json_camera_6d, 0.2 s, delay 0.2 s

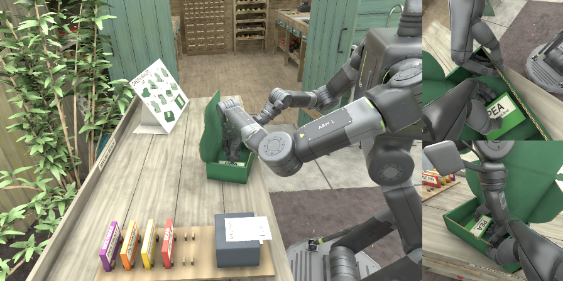R 166 28 1110, -1 100 10, -99 -2 11, 0, tips 16 39 124, 21 51 126, 5 49 124, -13 46 121, -28 49 109. L 91 75 1090, -7 99 13, -28 11 -95, 44, tips 15 -17 124, 21 -77 126, 4 -76 125, -13 -77 121, -28 -79 109. Base. Camera 1519, -5 -86 -51
{"right": {"position": [0.166, 0.028, 1.110], "rotation": [-0.112, 0.094, -0.989, -0.994, -0.021, 0.110], "gripper": 0.000, "thumb": [0.016, 0.039, 0.124], "index": [0.021, 0.051, 0.126], "middle": [0.005, 0.049, 0.124], "ring": [-0.013, 0.046, 0.121], "little": [-0.028, 0.049, 0.109]}, "left": {"position": [0.091, 0.075, 1.090], "rotation": [0.958, 0.100, -0.267, -0.277, 0.107, -0.955], "gripper": 0.044, "thumb": [0.015, -0.017, 0.124], "index": [0.021, -0.077, 0.126], "middle": [0.004, -0.076, 0.125], "ring": [-0.013, -0.077, 0.121], "little": [-0.028, -0.079, 0.109]}, "base": [0.000, 0.000, 0.000]}

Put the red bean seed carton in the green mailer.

{"right": {"position": [0.169, 0.034, 1.114], "rotation": [-0.119, 0.103, -0.988, -0.993, -0.011, 0.118], "gripper": 0.000, "thumb": [0.016, 0.075, 0.104], "index": [0.019, 0.028, 0.114], "middle": [0.005, 0.043, 0.121], "ring": [-0.011, 0.040, 0.117], "little": [-0.028, 0.049, 0.109]}, "left": {"position": [0.088, 0.019, 1.050], "rotation": [0.990, 0.024, -0.139, -0.140, 0.238, -0.961], "gripper": 0.044, "thumb": [0.015, -0.018, 0.125], "index": [0.021, -0.077, 0.126], "middle": [0.004, -0.076, 0.125], "ring": [-0.012, -0.077, 0.121], "little": [-0.028, -0.078, 0.109]}, "base": [0.000, 0.000, 0.000]}
